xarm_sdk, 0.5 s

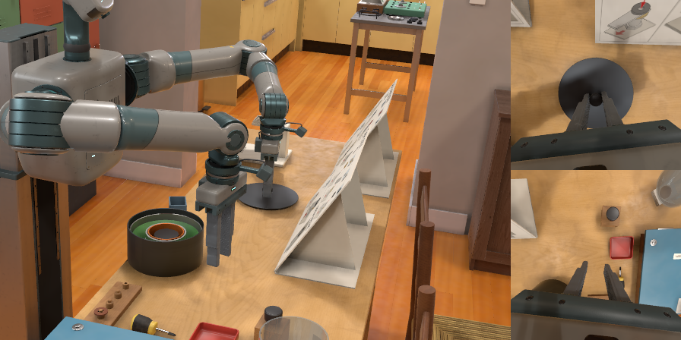R 562 -320 151, 0 0 -100, -13 -99 0, 40. L 479 312 24, 0 0 -100, 22 -98 0, 28. Base. Camera 979 -1506 846, -26 89 -37, 95 31 6
right.set_servo_cartesian([562.1, -320.5, 151.1, -179.8, 0.0, -7.3])
right.set_gripper_position(265)
left.set_servo_cartesian([479.4, 312.0, 23.7, -180.0, 0.1, 12.6])
left.set_gripper_position(189)
base.move(0.0, 0.0, 0.0)

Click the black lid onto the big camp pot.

right.set_servo_cartesian([562.1, -320.5, 151.2, -179.8, 0.0, -7.3])
left.set_servo_cartesian([477.1, 302.6, 100.2, -180.0, 0.0, 12.7])
left.set_gripper_position(0)
base.move(0.1, 0.1, 0.0)
